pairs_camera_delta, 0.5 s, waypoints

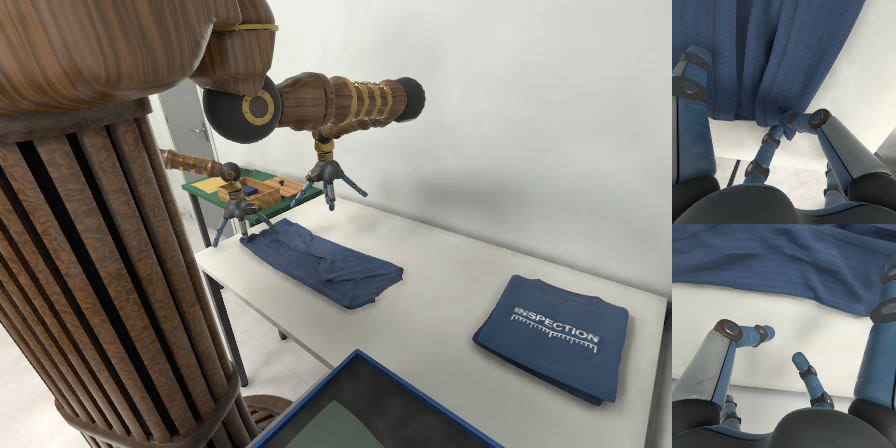R -24 -83 1329, 8 88 47, -19 -45 88, 44, tips 0 -32 179, 146 0 158, 0 32 179, -145 0 159. L -375 61 1395, 11 92 38, 28 34 -90, 0, tips 0 11 178, 125 0 173, 0 -9 180, -127 0 172. Base. Camera 694, -8 -88 -47

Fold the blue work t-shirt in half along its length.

R: position x=-40 y=-6 z=+19 rotation rx=+0.1 ry=+0.3 rz=+0.1 grip=+1 thumb thumb_x=+0 thumb_y=+1 thumb_z=+0 index index_x=+1 index_y=+0 index_z=+0 middle middle_x=+0 middle_y=+0 middle_z=+0 ring ring_x=-2 ring_y=+0 ring_z=-2 | L: position x=-5 y=-12 z=-6 rotation rx=+10.7 ry=+3.0 rz=+2.3 grip=-1 thumb thumb_x=+0 thumb_y=-23 thumb_z=-15 index index_x=-9 index_y=+0 index_z=+5 middle middle_x=+0 middle_y=+35 middle_z=-27 ring ring_x=+6 ring_y=+0 ring_z=+3 | base forward=+0 left=+0 turn_left=+0.0
